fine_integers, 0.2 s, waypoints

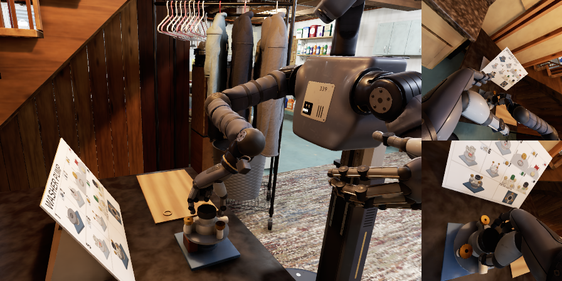R 502 101 887, 0 0 -100, 92 -38 0, 39, tips 15 10 124, 15 84 126, 6 44 70, -10 41 61, -22 40 56. L 353 408 1144, 22 -97 -11, -88 -25 41, 96, tips 15 12 123, 21 -106 124, 4 -106 125, -13 -107 122, -28 -104 102. Base. Camera 696 717 1281, -29 -91 -29, -95 30 3
50240,10105,88747,26101,17468,-62,3901,1490,997,12431,1516,8384,12572,643,4413,7009,-1028,4076,6123,-2189,3978,5559,35255,40782,114370,16068,-7905,10101,9600,1506,1201,12308,2111,-10567,12423,396,-10620,12530,-1255,-10691,12154,-2815,-10437,10222,0,0,0

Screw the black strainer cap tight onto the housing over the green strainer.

50247,10134,88832,21350,23131,-12,3836,1499,1010,12433,1524,8347,12573,643,4313,7409,-1031,4033,6527,-2089,3878,5959,35269,40770,114390,16073,-7916,10111,9600,1504,1196,12310,2112,-10563,12425,396,-10616,12531,-1256,-10691,12154,-2815,-10436,10223,3,-1,1
